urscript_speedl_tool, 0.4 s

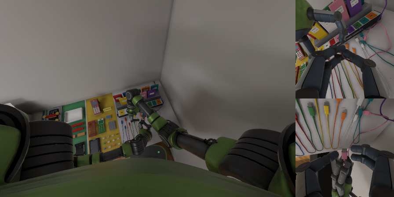R -50 828 258, 47 83 -30, 80 -26 54, 26, tips 0 -22 130, 12 21 131, -12 21 131. L -31 817 228, -16 53 83, 87 47 -14, 0, tips 0 3 142, 12 -6 142, -12 2 145. Base. Head 3 62. Camera 953, 0 88 47, 100 0 0

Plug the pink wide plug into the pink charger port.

speedl(in_tool([0.001, 0.001, 0.001, -0.01, 0.01, 0.01]), a=5) # right
rq_move(219) # right
set_thumb([0.000, 0.013, 0.000]) # right
set_index([0.000, -0.011, 0.000]) # right
set_middle([0.000, -0.013, 0.000]) # right
speedl(in_tool([0.000, 0.000, 0.000, 0.00, 0.00, 0.00]), a=5) # left
rq_move(255) # left
set_thumb([0.000, 0.000, 0.000]) # left
set_index([0.000, 0.000, 0.000]) # left
set_middle([0.000, 0.000, 0.000]) # left
set_base([0.000, 0.000, 0.000])
set_head([0.00, 0.00])
